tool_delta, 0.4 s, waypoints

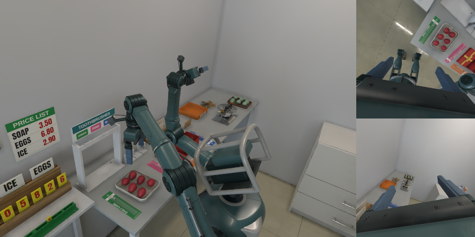R 122 418 1206, 50 9 86, 76 -53 -38, 110. L -119 604 772, 0 100 0, 23 0 97, 110. Base. Camera 1040, 4 50 87, 100 -8 0

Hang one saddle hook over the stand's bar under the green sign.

R542473398438536416500 L500500500 B500500500
